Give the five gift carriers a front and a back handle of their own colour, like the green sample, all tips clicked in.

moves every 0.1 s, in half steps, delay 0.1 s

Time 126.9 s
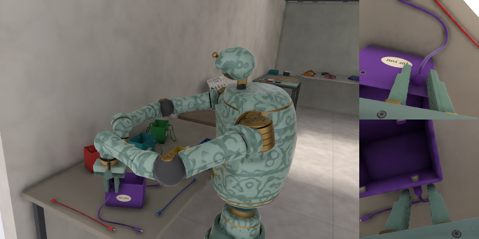C518 R440650509500599484400501504026e482593577 L440650479501599516400500503026e495594423

R500484500 L502482500
R502474500500496502500 L502474500500504500500
R502470502500488500500 L502472498500512500500
R508466504500476500500 L512476489500528500500
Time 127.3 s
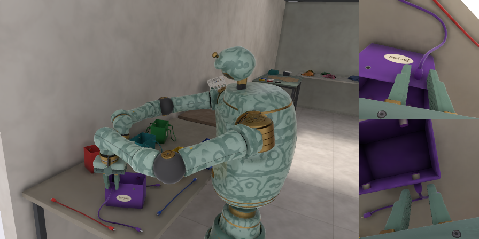C518 R440646509500599485400500501026e482591577 L440645478501599516400500506026e495592423

R520462505500462500500 L527486477500548500500
R539470512500446500500 L538498466502564500500
R557488521500434500500 L546510460502578500500
R567508525500426500500 L552518455500586500500
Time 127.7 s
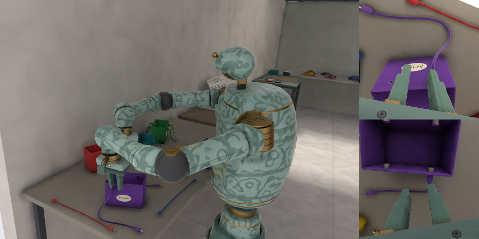C518 R446639511505599485405500468026e481585580 L447643473507599515411500545026e497588418

R573524526500420498500 L552522455500588498500
R575534526500418498500e506512532 L550526456500588498500
R575540526500418498500 L550528456500588500500
R573542526500418500500 L550528456500588500500
